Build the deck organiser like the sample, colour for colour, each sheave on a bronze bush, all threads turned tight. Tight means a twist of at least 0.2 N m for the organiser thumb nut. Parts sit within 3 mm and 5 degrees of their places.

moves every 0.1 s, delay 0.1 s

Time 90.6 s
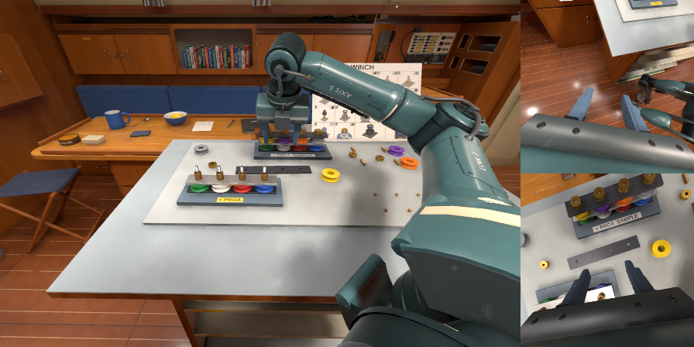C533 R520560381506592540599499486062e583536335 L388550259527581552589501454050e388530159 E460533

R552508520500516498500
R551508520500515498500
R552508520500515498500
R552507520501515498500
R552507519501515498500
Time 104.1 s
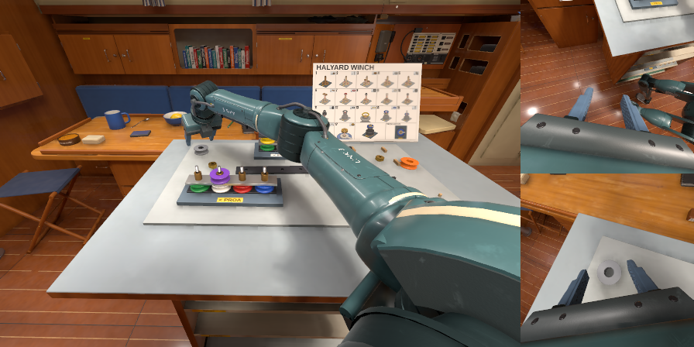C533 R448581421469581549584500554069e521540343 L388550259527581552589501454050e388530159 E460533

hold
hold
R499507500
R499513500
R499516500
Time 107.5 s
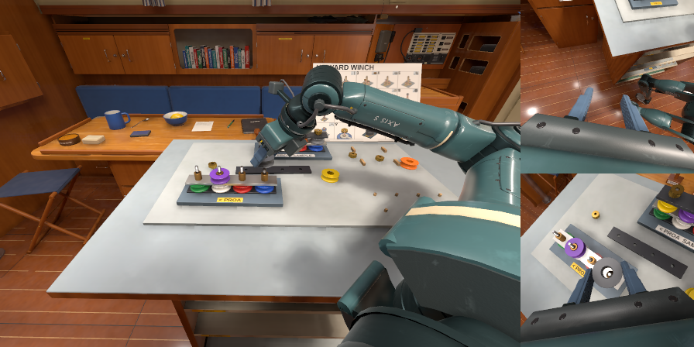C533 R503564363457581539568500573048e597540325 L388550259527581552589501454050e388530159 E460533

hold
R500501501501500502500
R500502501502500504500
R500505501502500503500
R500509501
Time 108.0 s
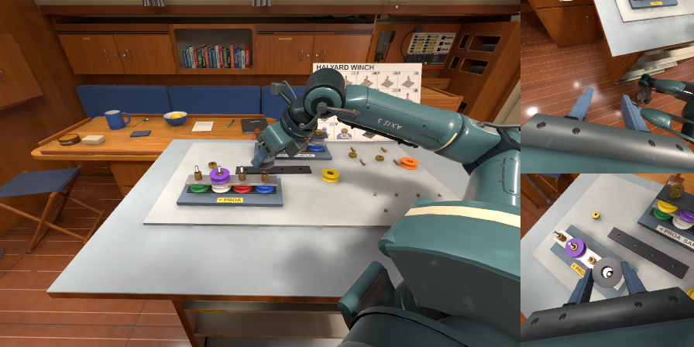C533 R503565363454579541568501573048e599541323 L388550259527581552589501454050e388530159 E460533

R500513500
R500515500
R500514500
R500511500
R500512500
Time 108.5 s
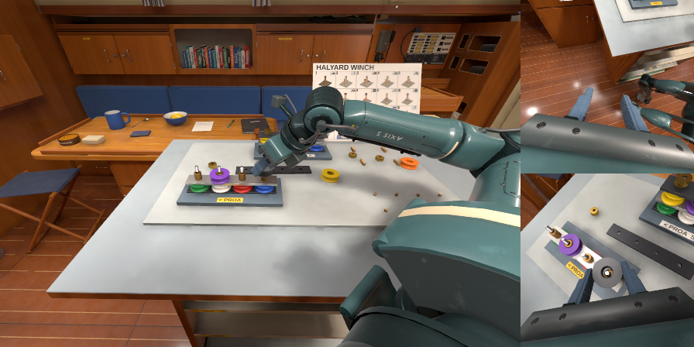C533 R503572363454579541568501573048e600541322 L388550259527581552589501454050e388530159 E460533

R501517500
R501519500
R502519499
hold
hold
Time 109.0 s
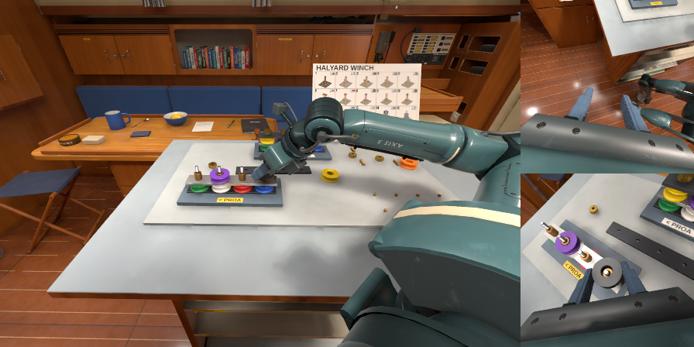C533 R503574364453577543568501574048e601541321 L388550259527581552589501454050e388530160 E460533

R500511500
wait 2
R500514501497500497500
R499518501
R499521502496500497500
R498524502495500496500
R498524502
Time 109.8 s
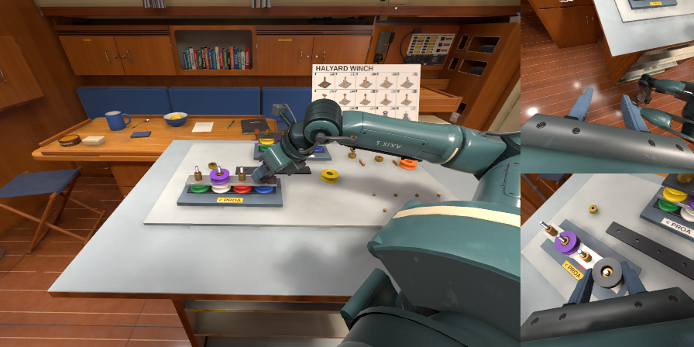C533 R503575364453578542568501573048e600542323 L388550259527581553589501454050e388530160 E460533

R498523502
R500513501497499499500
R501506500499499500500
R501505499
hold
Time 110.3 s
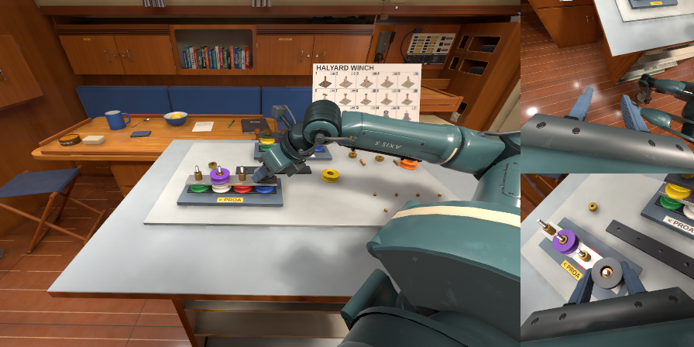C533 R503576364453578542568501574047e601541321 L388550259527581552589501454050e388530160 E460533

hold
R501504500
hold
R501505500
R500509500497501497500
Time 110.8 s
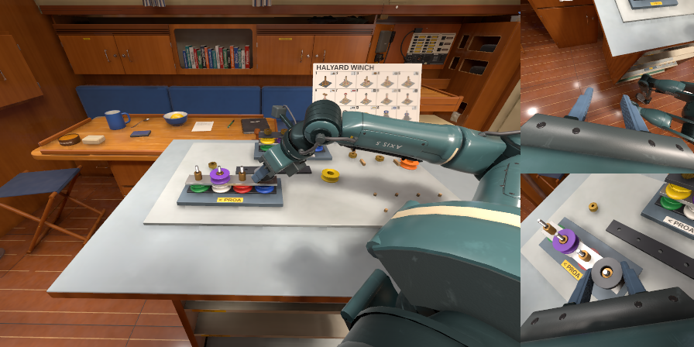C533 R503576364453578542567501574047e601541321 L388550259527581552589501454050e388530160 E460533

R500514500496501496500
R499518501495500495500
R499522501494500494500
R499523501
R499521501
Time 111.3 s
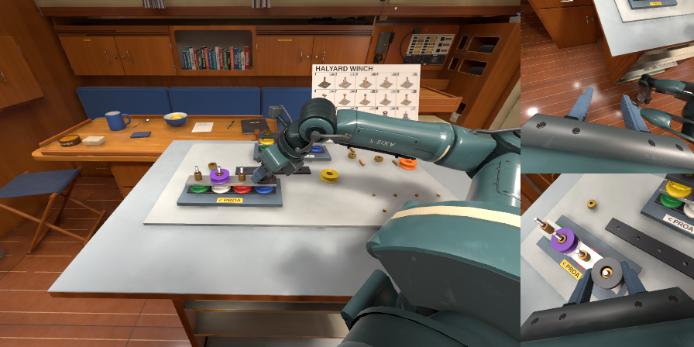C533 R503576364457581540568500573048e599542324 L388550259527581553589501454050e388530160 E460533

R501513499497500498500
R502505498498500499500
R502504498
R501503498498500499500
hold
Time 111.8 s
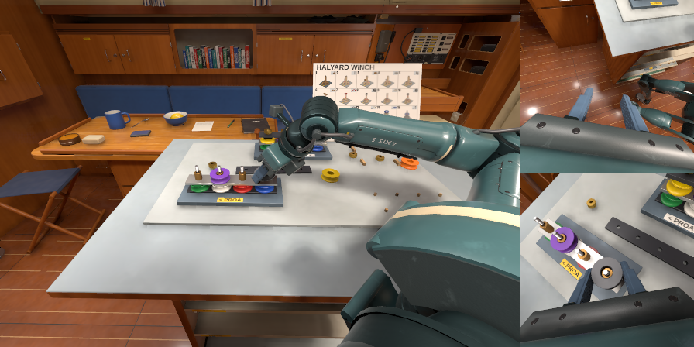C533 R503576363457581540568500573047e599541323 L388550259527581552589501454050e388530159 E460533

hold
R500508500501500501500
R498513502503500503500
R497518504503500504500
R497522504502500503500
R497521504
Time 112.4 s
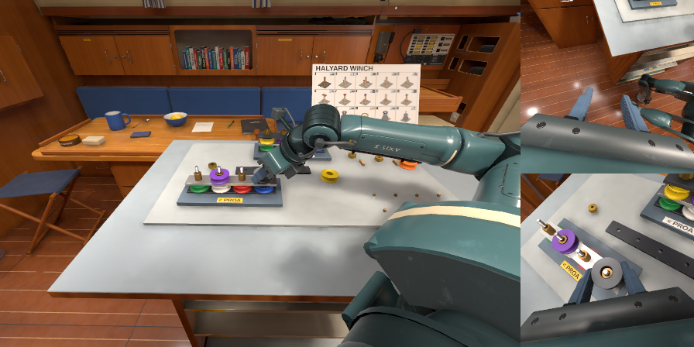C533 R502577364451575545568500573047e602542321 L388550259527581553589501454050e388530160 E460533

R498518503498500498500
R500510502499500499500
R501502500500500501500
R501500500500500501500
hold
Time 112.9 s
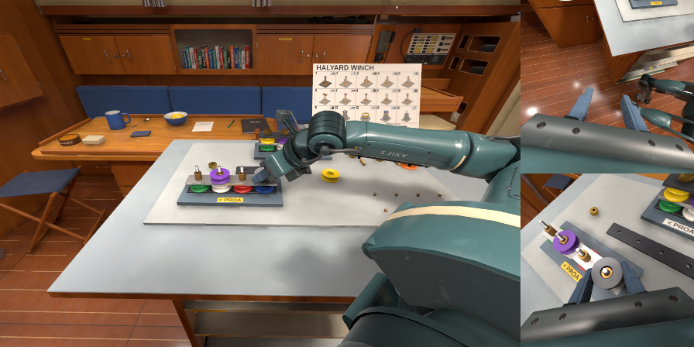C533 R503577364449573546568501574047e603541319 L388550259527581552589501454050e388530159 E460533

R501500500
hold
R500501500
R499505501499500499500
R498510502498500498500
R497516503497500497500
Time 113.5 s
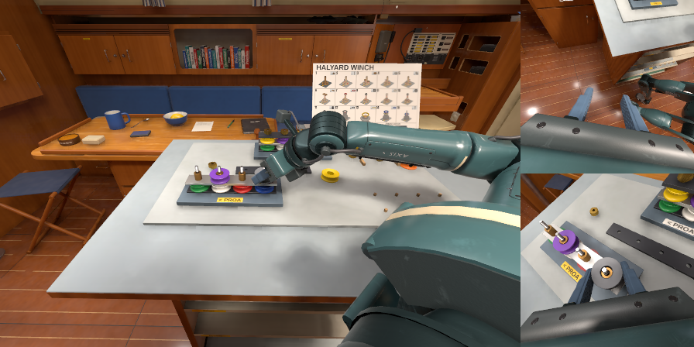C533 R503577364449573546568501574047e603541319 L388550259527581552589501454050e388530160 E460533

R497520503497500496500
R497522503
R497520503
R499511501498500499500
R501502500500500500500
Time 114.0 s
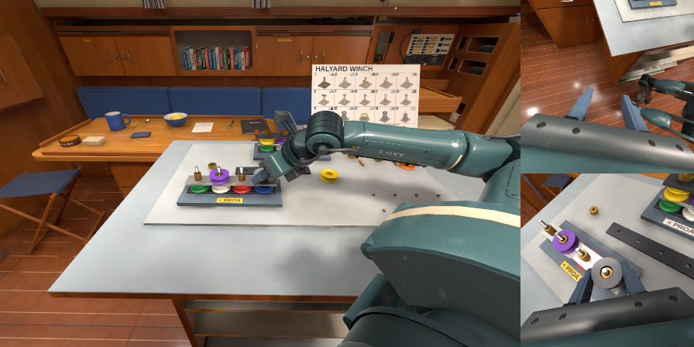C533 R502577364450574546567500574047e602541320 L388550259527581553589501454050e388530160 E460533

R501500499500500501500
hold
R500500500
hold
R500500500500500500512
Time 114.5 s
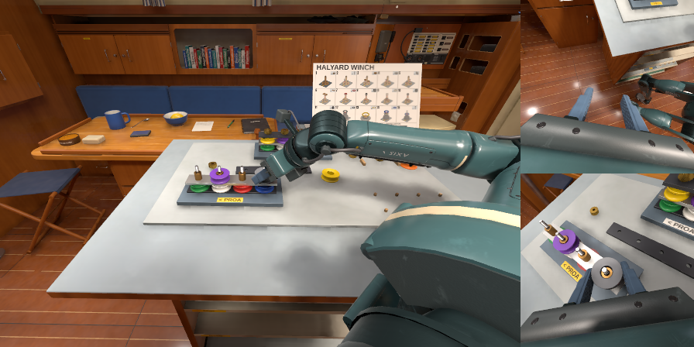C533 R503577363449573545567501574047e603541318 L388550259527581552589501454050e388530159 E460533

R500499500
R500497500499500499500
R500494500495500495500
R501492500491500490500
R501492499489500488500
R501493499489500488500
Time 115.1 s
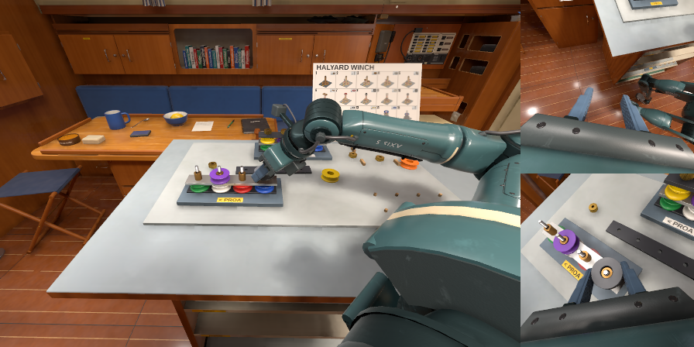C533 R503575363455580540568501574051e600541322 L388550259527581552589501454050e388530159 E460533

R500494499489500488500
R500495499489500488500
R501496499488500488500
R501497499488500487500
R501498498489500487500e475493515
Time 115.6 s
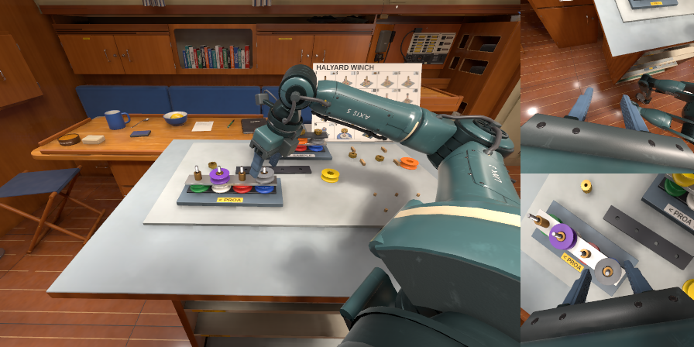C533 R504571363475595521568501574059e587540333 L388550259527581552589501454050e388530159 E460533

R501499498489500488465
R501499499489500488500
R501500499489500489500
R500500499493500493500
hold
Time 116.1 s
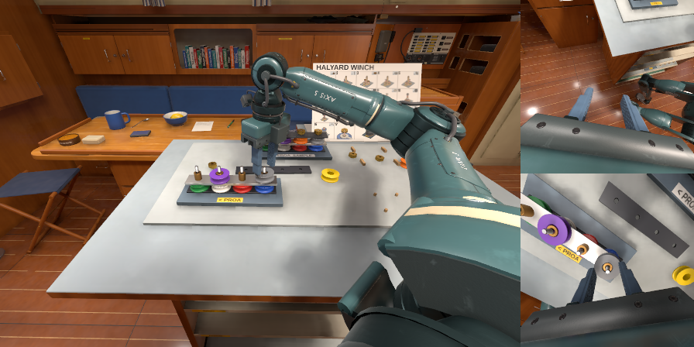C533 R504571362498600501568501574036e574538340 L388550259527581552589501454050e388530159 E460533

R500500500
hold
hold
R501504500
R501509501501500499500
R500514501
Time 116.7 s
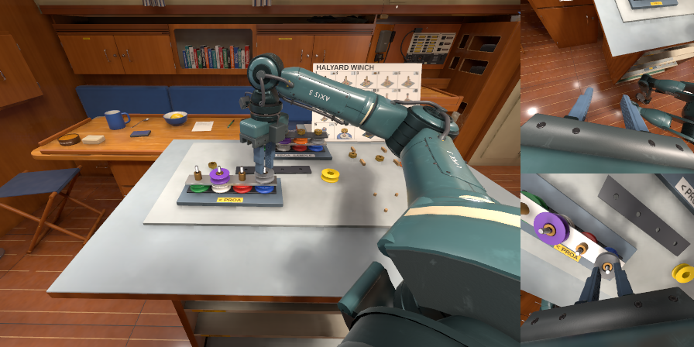C533 R504572362500600499568501574024e573538341 L388550259527581552589501454050e388530159 E460533

R499517500
R500521500
R500525500
R500522500
R500521500
